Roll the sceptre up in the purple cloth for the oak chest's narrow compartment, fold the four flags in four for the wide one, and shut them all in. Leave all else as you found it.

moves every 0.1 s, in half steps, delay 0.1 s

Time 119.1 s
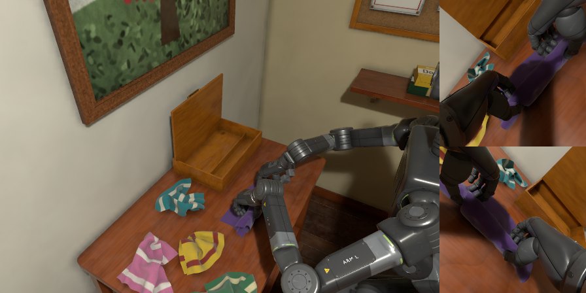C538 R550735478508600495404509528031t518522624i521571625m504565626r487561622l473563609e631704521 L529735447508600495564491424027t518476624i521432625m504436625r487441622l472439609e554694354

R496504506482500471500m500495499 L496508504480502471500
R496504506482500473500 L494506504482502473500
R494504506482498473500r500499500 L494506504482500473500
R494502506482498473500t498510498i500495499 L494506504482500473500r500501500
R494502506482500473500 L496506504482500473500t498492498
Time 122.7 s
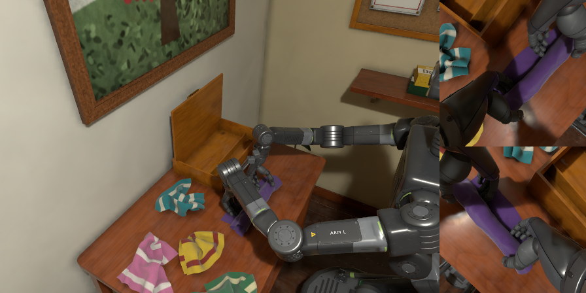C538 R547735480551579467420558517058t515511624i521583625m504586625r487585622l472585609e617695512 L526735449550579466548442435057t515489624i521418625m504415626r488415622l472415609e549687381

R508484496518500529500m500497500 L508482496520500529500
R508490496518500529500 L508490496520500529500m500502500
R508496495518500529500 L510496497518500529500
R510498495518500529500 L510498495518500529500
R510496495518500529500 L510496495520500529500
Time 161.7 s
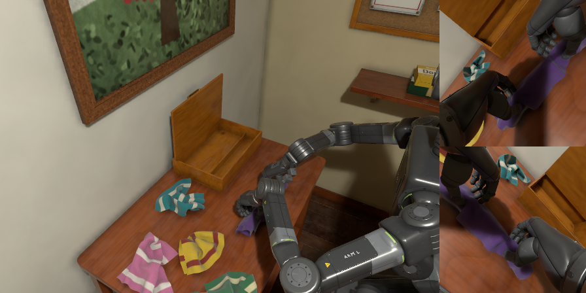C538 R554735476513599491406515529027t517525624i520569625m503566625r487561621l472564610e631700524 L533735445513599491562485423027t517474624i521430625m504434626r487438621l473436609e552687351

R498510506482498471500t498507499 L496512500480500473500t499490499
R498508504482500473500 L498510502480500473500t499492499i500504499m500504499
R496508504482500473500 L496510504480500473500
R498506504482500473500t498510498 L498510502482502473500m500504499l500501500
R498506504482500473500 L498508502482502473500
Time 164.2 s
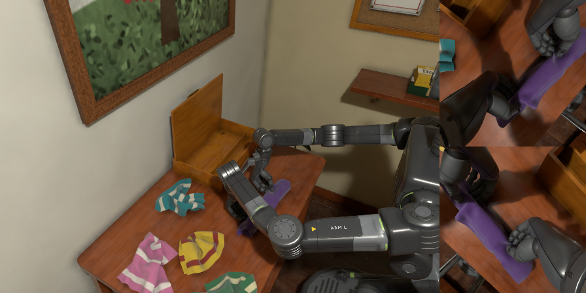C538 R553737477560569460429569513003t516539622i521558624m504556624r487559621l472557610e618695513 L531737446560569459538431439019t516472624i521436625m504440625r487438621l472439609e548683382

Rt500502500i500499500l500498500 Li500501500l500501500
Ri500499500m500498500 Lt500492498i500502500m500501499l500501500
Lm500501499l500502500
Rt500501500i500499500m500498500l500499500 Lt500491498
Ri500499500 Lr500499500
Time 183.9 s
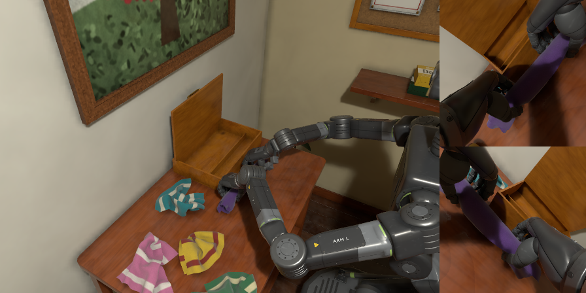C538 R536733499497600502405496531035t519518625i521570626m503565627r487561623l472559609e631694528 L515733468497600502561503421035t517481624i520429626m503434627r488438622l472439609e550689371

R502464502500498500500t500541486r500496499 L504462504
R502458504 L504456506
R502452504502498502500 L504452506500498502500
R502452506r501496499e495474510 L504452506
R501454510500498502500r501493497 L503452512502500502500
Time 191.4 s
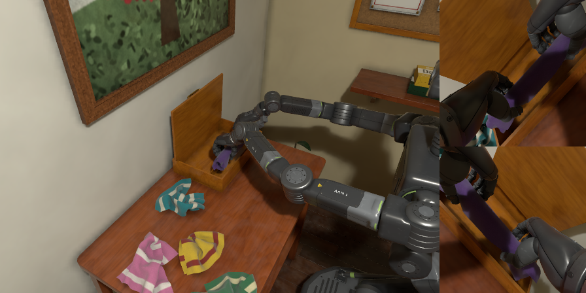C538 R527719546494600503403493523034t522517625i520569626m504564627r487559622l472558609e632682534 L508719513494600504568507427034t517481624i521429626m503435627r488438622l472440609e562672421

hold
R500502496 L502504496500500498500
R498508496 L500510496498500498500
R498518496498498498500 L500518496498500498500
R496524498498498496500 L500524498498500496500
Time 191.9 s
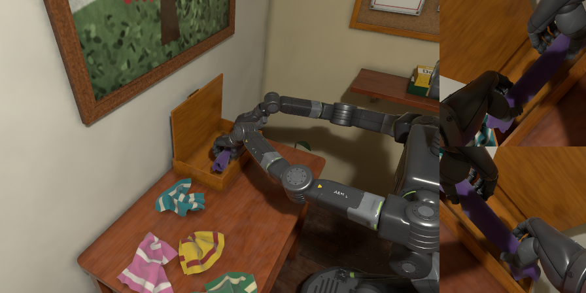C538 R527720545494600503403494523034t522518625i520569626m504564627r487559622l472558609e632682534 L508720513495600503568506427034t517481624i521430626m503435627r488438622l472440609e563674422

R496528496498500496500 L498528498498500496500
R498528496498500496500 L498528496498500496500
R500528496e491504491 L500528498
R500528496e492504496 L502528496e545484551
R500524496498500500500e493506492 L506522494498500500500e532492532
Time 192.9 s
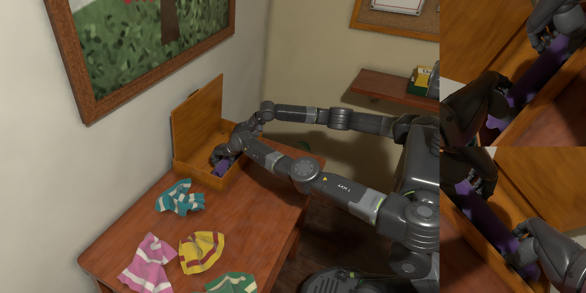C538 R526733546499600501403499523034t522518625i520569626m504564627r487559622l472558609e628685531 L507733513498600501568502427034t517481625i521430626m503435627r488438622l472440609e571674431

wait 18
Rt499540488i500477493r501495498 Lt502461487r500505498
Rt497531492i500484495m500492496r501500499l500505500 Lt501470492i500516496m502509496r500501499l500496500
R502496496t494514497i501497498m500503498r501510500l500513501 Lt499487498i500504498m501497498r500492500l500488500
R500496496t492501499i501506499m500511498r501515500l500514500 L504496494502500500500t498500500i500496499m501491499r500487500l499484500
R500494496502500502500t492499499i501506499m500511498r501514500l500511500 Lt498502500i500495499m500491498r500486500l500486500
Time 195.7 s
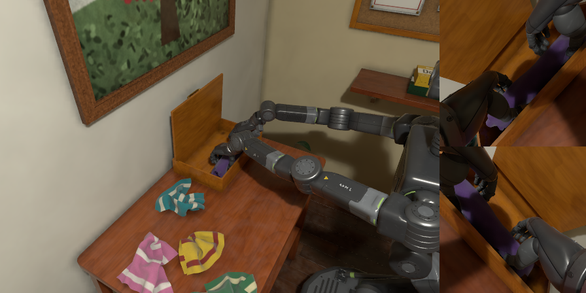C538 R526732546498600501403497523046t513517624i521577625m504577625r488577622l472578609e628685531 L507732513497600501568503427044t515482625i521424625m504422625r488423621l473421610e572673432

Rt502501500i500499500 L502498494t500503499m500503500
hold
Lt500503500m500502501
Ri499499500 L502498494t500501500m500499500r500502500
Lt501496500i500502500m500501500r500504500l500504500
Lt501490499i500505500
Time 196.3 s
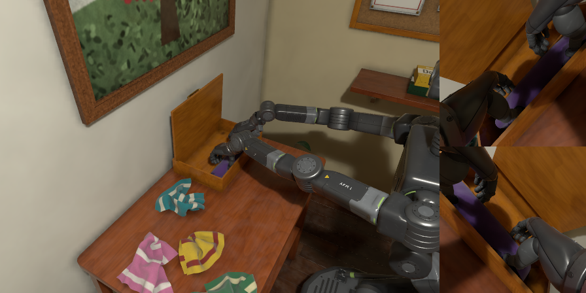C538 R525732546497600502403497523044t515517624i521576625m504577625r488577622l473579609e628685530 L507732513497600502568503427044t514482624i521423625m504423625r488424621l473421610e572673433

Lm500502500
Lt501495500r500502500l500503500
R500498496 Lm500502500r500503500l500504500
Lt500502501m500502500r500504500
Lm500502500l500503500
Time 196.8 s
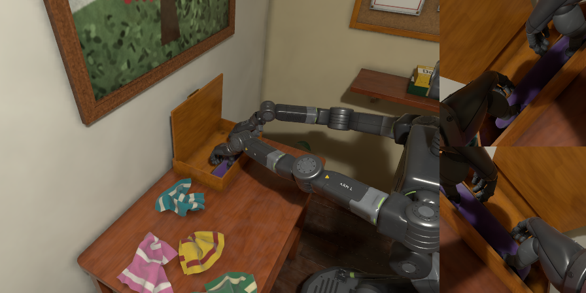C538 R525732546497600502403497523044t515517624i521576625m504577625r488577622l473579609e628685530 L507732513497600502568503427032t516473623i521428625m504425625r488428621l473427610e572673433

hold
Lm500501500r500501501
Ri501500499 Lt500501500l500501500
R502490496 L502490496r500501500e491506485
R502478496 L502478496e477506477
R502462496i500501500 L502462494t500501500e470498468
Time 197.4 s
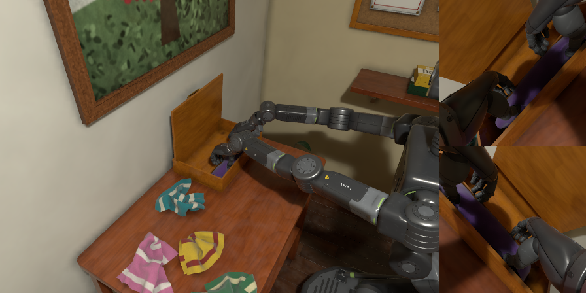C538 R525732546498600502403497523044t515517624i521575625m504577625r488577622l473579609e628685531 L507732513497600501568503427033t515475624i521428625m504427625r488432622l472430610e572673432

R502446496500500502500i500501501 L504446492502500502500e468484468
R506438496 L509438491t500507500i500496500m500497500r500491500l500491500e468474468
R508436495502498502500 L511436491e474470470
R517446491502500502500 L515444487502500500500e470482466
R527448492 L517448479502498502500l500498499e467490456
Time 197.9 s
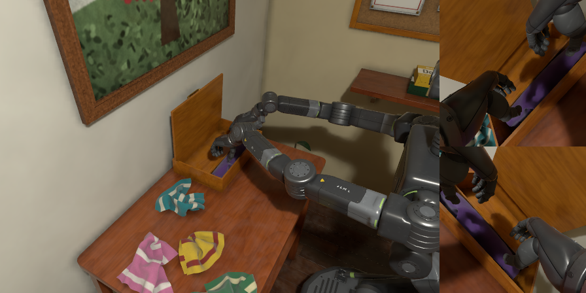C538 R526719545496600502403496522044t515517624i521577625m504577625r488577622l473579609e629680533 L508719512496600502568504427040t515480624i521425625m504425625r488426621l472424610e563669423

R539456488500502502500 L524456467502498502500
R549464487500502502500 L529464460502496500500
R553474487500502502500 L531472458502496500500
R555476487500502502500 L533476456502496500500
R557478487 L533478456
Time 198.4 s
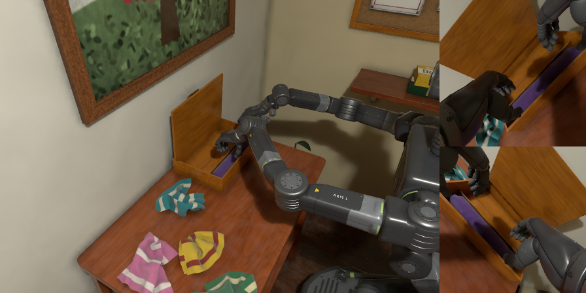C538 R536709543494600503403493524044t515517624i521577625m504577625r488577622l473579609e640679540 L514709505494600504570507429044t515483624i521424625m504424625r488423621l472422609e553668408

R557476485498502500500 L533478454502498500500
R555476485498502502500 L531476456502496500500
R555476487500502502500 L531476456
R549480489500502500500 L528478462502498498500
R539482490500502500500 L522484469502498500500e492490471
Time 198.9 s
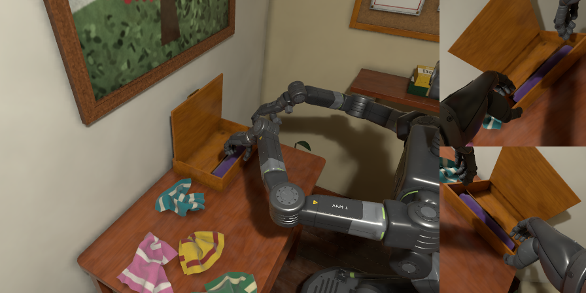C538 R551703540492600503404491526044t515517624i521577625m504577625r488577622l473579609e653679546 L522703493493600506572509431044t515483624i521424625m504424625r488423621l472422609e548667395

R525488491 L513490481500498500500
L507494490
hold
hold
hold
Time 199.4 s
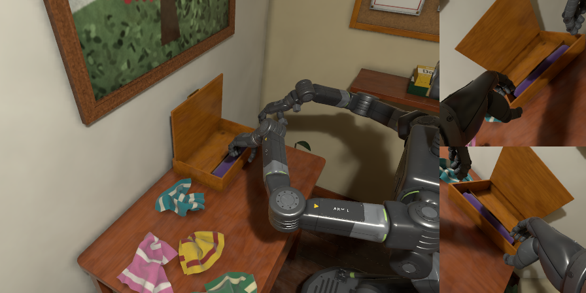C538 R556701539492600503404491527044t515517624i521577625m504577625r488577622l473579609e657679548 L525701489493600506573509432044t515483624i521424625m504424625r488423621l472422609e547666390

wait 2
L500496496
R500496496
hold
L500498496
hold
R502496496t500497500i500503500m500503500r500503500l500503500 L500498492t500503500i500497500m500497500r500497500l500497500
R503498486500498500500t500495500i500505500m500505500r500505500l500505500 L497500476500498500500
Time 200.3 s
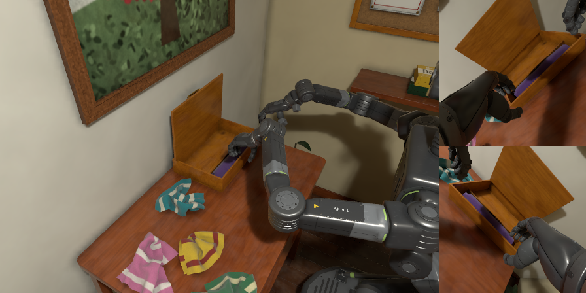C538 R556701539492600503404491527044t515517624i521577625m504577625r488577622l473579609e657678548 L525701489493600506573509432044t515483624i521424625m504424625r488423621l472422609e547666390

R506500472500496500500 L495500456500496498500l500497500
R509500452500492500500 L490500429500494498500
R512500441500490500500e500500500 L488500409498492498500
R512502437500490500500e498500500 L484502401498492498500
R512502437500490500500 L486502401498492498500
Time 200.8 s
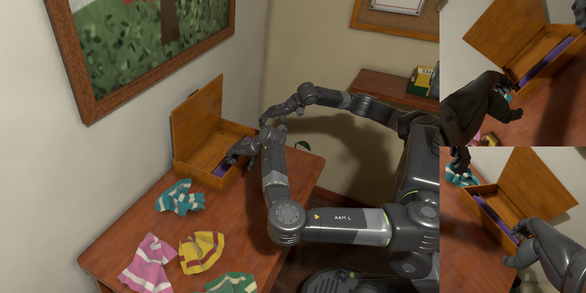C538 R558702530492600502403491522054t515513624i521581625m504582625r488582622l472584609e657679548 L523702476494600505576508435049t515485624i521421625m504421625r488421621l472418609e545667378

R512502437500488500500 L486502401498492498500
R512502439500488500500 L486502403498492498500e509496414
R512504439498488500500 L484502401498492498500
R512504437498488500500 L484502401498492498500
R510504436500490500500 L486504403498492496500
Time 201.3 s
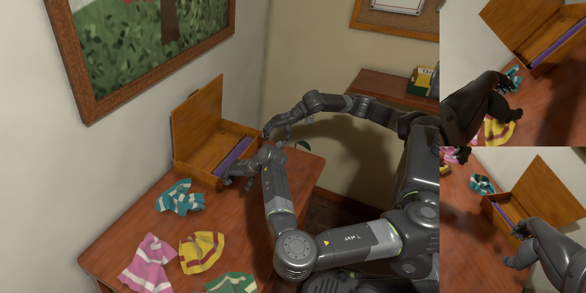C538 R561703514491600501401491512054t515513624i521581625m504582625r488582622l472584609e655680547 L519703450495600504580506441049t515485624i521421625m504421625r488421621l472418609e547667354

R508504438500490500500 L484504403498492496500
R504510438500488500500 L480514405498492498500
R500516442500486500500 L475524410496494498500
R498520442500486500500 L471534416498494498500e534498438
R495520444500486500500 L467540418498492498500
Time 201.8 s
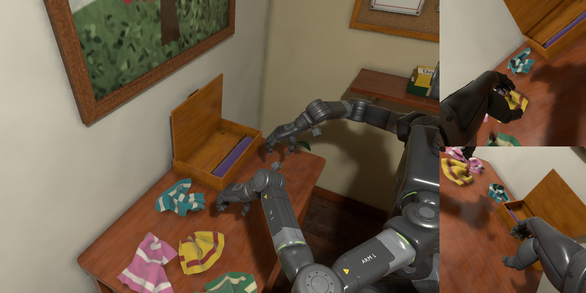C538 R562705498491600500400491501054t515513624i521581625m504582625r488582622l472584609e650683544 L514706424497600502584503446049t515485624i521421625m504421625r488421621l472418609e554668334

R495522444500486500500 L467540420498492498500
R495520446500486500500 L469540424498492498500
R497516456500490500500 L474532434498494498500
R498512468500492500500 L483522455498496498500
R499506484 L491510477
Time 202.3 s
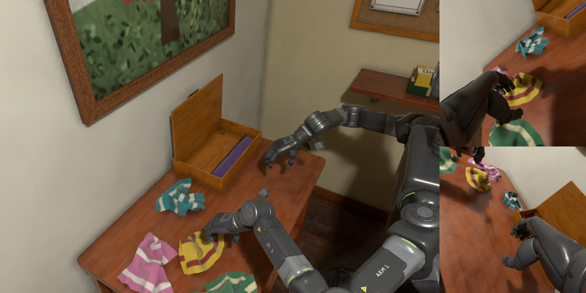C538 R560711484492600500401492490054t515513624i521581625m504582625r488582622l472584609e643688539 L505717404500600501588501452049t515485624i521421625m504421625r488421621l472418609e563668321

L498502494
hold
hold
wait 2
R504500502 L504496504
hold
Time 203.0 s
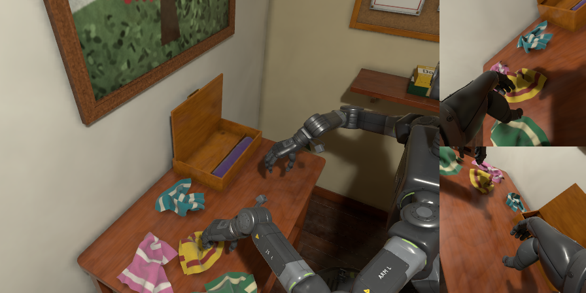C538 R560712481492600499401492488054t515513624i521581625m504582625r488582622l472584609e642688538 L504719401500600500588500453049t515485624i521421625m504421625r488421621l472418609e564668320

hold
hold
L500504504t500497500i500502500m500502500r500503500l500504500
L493512510t500495500i500505500m500504500r500505500l500505500
L489524515
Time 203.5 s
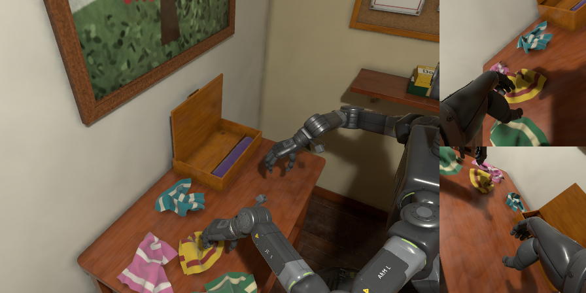C538 R560712482492600499401492488054t515513624i521581625m504582625r488582622l472584609e642688539 L503720402500600500588500453047t515484624i521422625m504422625r488422621l472420609e563669320

L487528519i500501500m500500501
L487532519t501487498i500506499m500503500
L485532519t500499500i500501500m500501500
L485532519t500490498i500506499m500504499
L487532519t499506501i500498501m500501500
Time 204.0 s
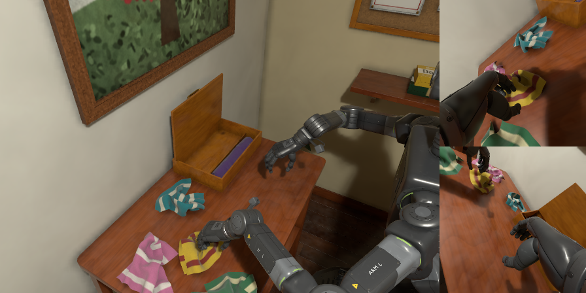C538 R560712482492600499401492488054t515513624i521581625m504582625r488582622l472584609e642688539 L499728406500600500588500453033t516475623i521428625m504426625r488425621l472423609e560672326

L489534515e489510519
Re502494504 L491538511
L494538508m500499500
L498536506
L500532502
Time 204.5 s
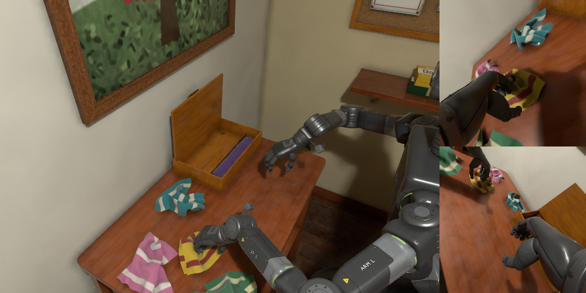C538 R560712482491600499401491488054t515513624i521581625m504582625r488582622l472584609e642687539 L496738410500600500588500453038t515480624i521427626m504426625r488425621l472423609e557676331

L500522502
L502510502
hold
R502498502 Li500498500
hold
Lt501498500i500502500m500502500r500502500l500504500
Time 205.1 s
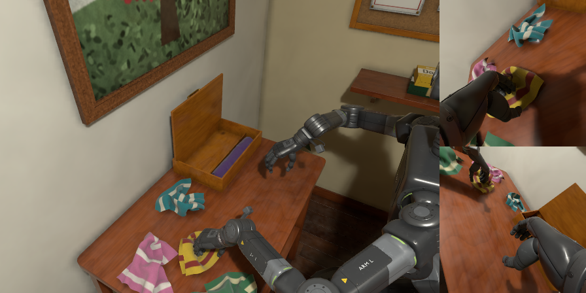C538 R560712482492600499401492488054t515513624i521581625m504582625r488582622l472584609e642688539 L495742410500600500588500453039t514480624i521427625m504426625r488425621l472423609e557678332

Lt501496500i500504500m500504500r500505500l500506500
Lm500504500l500506500
Lt501496500i500505500m500504500r500505500l500506500
Lt501496500i500505500m500504500r500505500l500505500
Lm500504500l500505500
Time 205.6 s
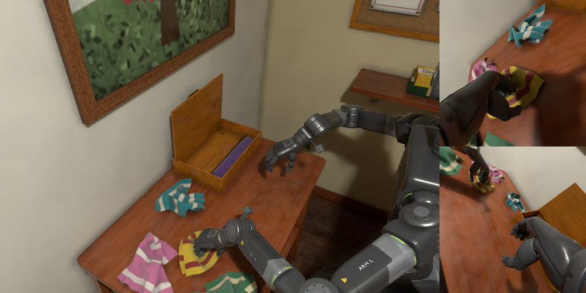C538 R560712482492600499401491488054t515513624i521581625m504582625r488582622l472584609e642688539 L495742410500600500588500453032t515478624i521431625m504430625r488431621l472431609e557678332

Lt500496500i500505500m500504500r500505500l500505500
Lt500496500i500505500m500504500r500505500l500505500
Lt500495500i500505500m500504500l501505500
Lt500495500i500505500m500504500r500505500l501505500
Lt500495500i500505500m500504500r500505500l500505500
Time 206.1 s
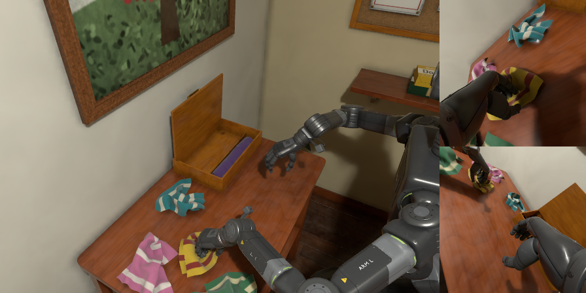C538 R560712482491600499401491488054t515513624i521581625m504582625r488582622l472584609e642687539 L495742410500600500588500453021t515474624i521438625m504437625r488438621l472438609e557678332

Lt500495500i500505500m500504500r500505500l500504500
Lt501495500i500505500m500504500r500505500l500504500
Lt501494500i500506500m500504500r500505500l500505500
Lt501494500i500506500m500504500r500505500l500505500
L502506498t500494500i500506500m500505501r500505500l500505500
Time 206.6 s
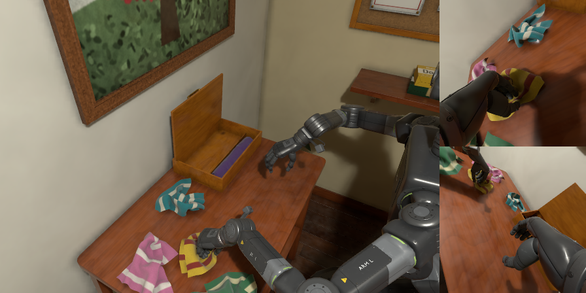C538 R560712482492600499401491488054t515513624i521581625m504582625r488582622l472584609e642687539 L495742410500600500588500453009t515467625i521445626m504443625r488446622l472446609e557678332

Lt500494500i500507499m500505500r500505500l500505500
L504506498t500493500i500507498m500505500r500505500
Lt500498499m500506499
Lm500505500
Lt501492498m500501500
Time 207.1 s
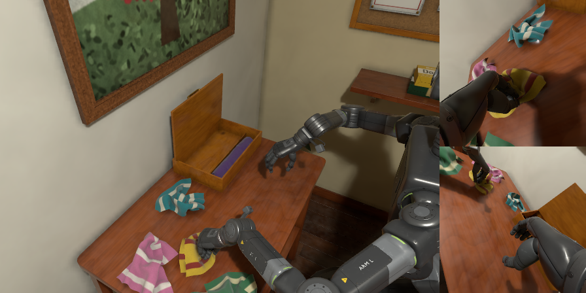C538 R560712482491600499401491488054t515513624i521581625m504582625r488582622l472584609e642687539 L495742410500600500588500453000t515464625i521449626m504450625r488453622l472451609e557678332

Lt501482495i499507497m500501498
Lt502474491i499511495m500503497
Lt503473490i499513495
hold
hold
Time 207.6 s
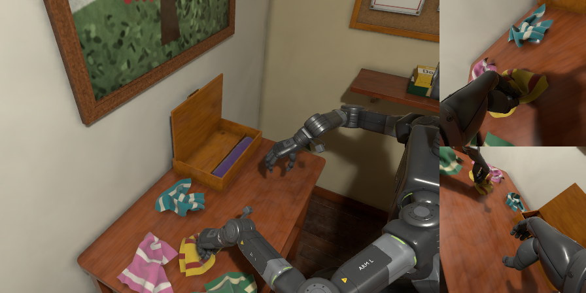C538 R560712482491600499401491488054t515513624i521581625m504582625r488582622l472584609e642687539 L495742410500600500588500453000t515462625i522449626m504450625r488453622l472451609e557678332

Li497514494m501506498
Lt502474490
hold
L504506500i496515494
hold
L502506502
hold
Lm501506497
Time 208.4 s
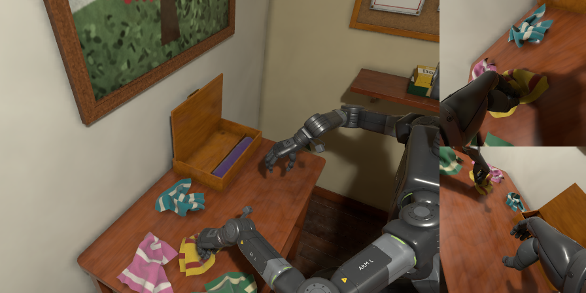C538 R560712482491600499401491488054t515513624i521581625m504582625r488582622l472584609e642687539 L495742410500600500588500453000t516462625i523449626m504450625r488453622l472451609e557678332

hold
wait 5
L504494500
L506480502
L506458504
L508442504
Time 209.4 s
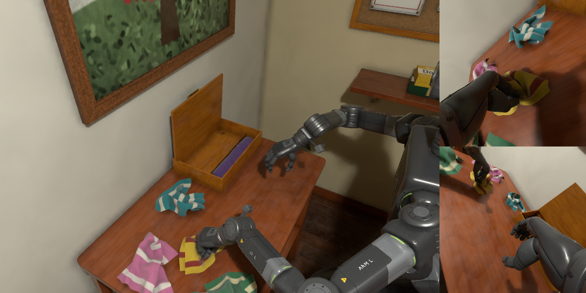C538 R560712482492600499401492488054t515513624i521581625m504582625r488582622l472584609e642688539 L495739410500600500588500453000t516461625i523449626m505451625r488453622l472451609e557677332

L510436507
L511438509
L511440515
L513442519
L515444523e491482509
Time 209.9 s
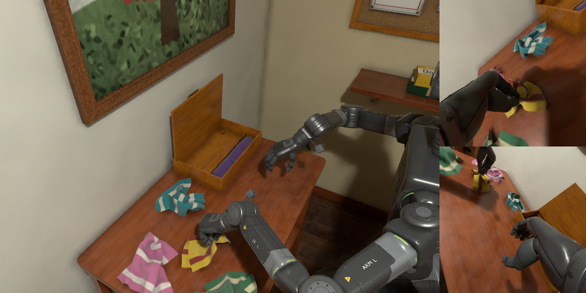C538 R560712482492600499401492488054t515513624i521581625m504582625r488582622l472584609e642687539 L497724413500600500588500453000t516461625i523449626m505451625r488453622l472451609e556673331

L516444525e489478513
L516444525
L516446525
L516446525
L516444525
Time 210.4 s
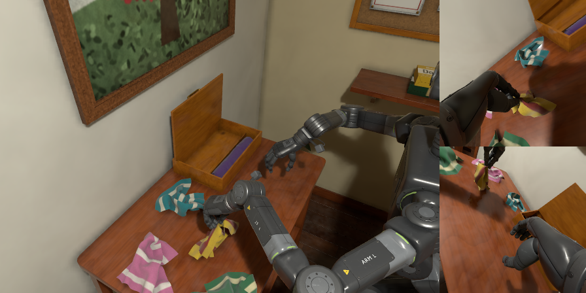C538 R560712482492600499401492488054t515513624i521581625m504582625r488582622l472584609e642687539 L501710419500600500588500453000t516461625i523449626m505451625r488453622l472451609e554668334

L516444527
L516444527
L516444525
L516444525
L514444525
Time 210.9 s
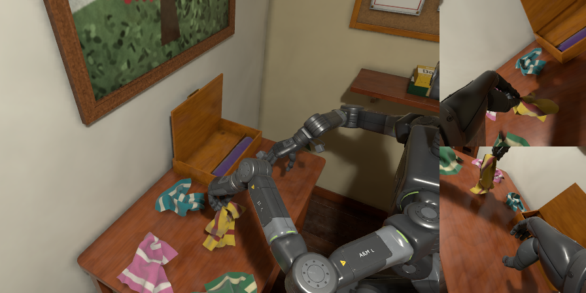C538 R560712482492600499401492488054t515513624i521581625m504582625r488582622l472584609e642687539 L505696426500600500588500453000t516461625i523449626m505451625r488453622l472451609e551664340

L514448525e491474523
L513456519
L511466513
L508482506
L504492502
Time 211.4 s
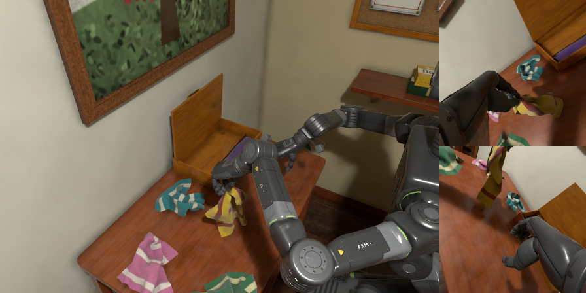C538 R560712482492600499401491488054t515513624i521581625m504582625r488582622l472584609e642687539 L507685431500600500588500453000t516461625i523449626m505451625r488453622l472451609e549659345

hold
hold
hold
hold
hold
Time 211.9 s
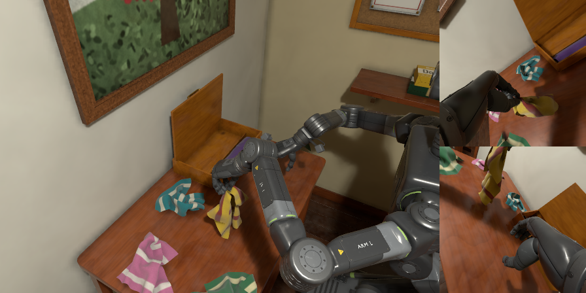C538 R560712482492600499401492488054t515513624i521581625m504582625r488582622l472584609e642687539 L507685431500600500588500453000t516461625i523449626m505451625r488453622l472451609e549658346

hold
hold
hold
hold
hold
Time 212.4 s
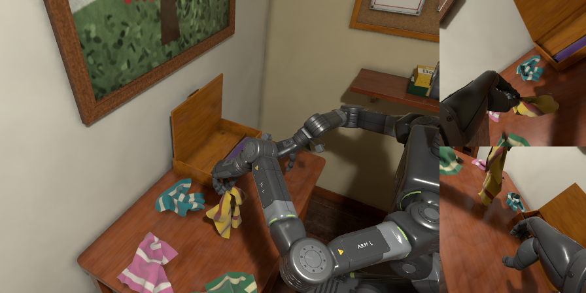C538 R560712482492600499401492488054t515513624i521581625m504582625r488582622l472584609e642687539 L507685431500600500588500453000t516461625i523449626m505451625r488453622l472451609e549658346

hold
hold
hold
hold
hold
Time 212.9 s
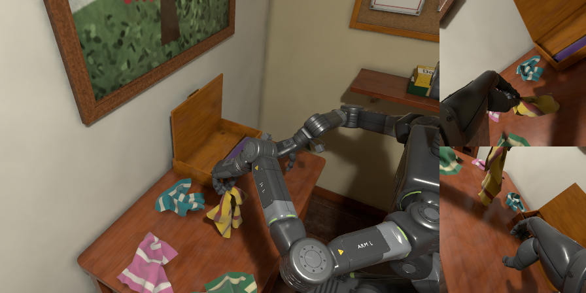C538 R560712482492600499401492488054t515513624i521581625m504582625r488582622l472584609e642687539 L507685431500600500588500453000t516461625i523449626m505451625r488453622l472451609e549658345

hold
hold
hold
hold
hold
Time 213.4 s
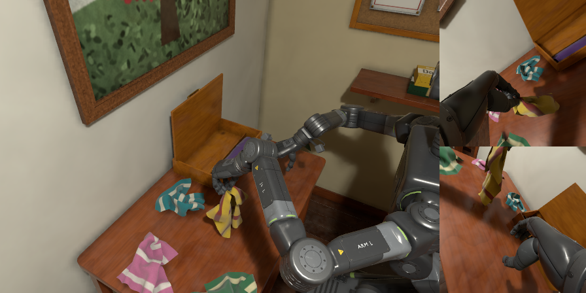C538 R560712482492600499401492488054t515513624i521581625m504582625r488582622l472584609e642687539 L507685431500600500588500453000t516461625i523449626m505451625r488453622l472451609e549658345

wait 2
L514494505
R504498502 L526492508502500502500
R506498502 L537486510
R508498504 L547484513502500504500
R508498504 L553482515
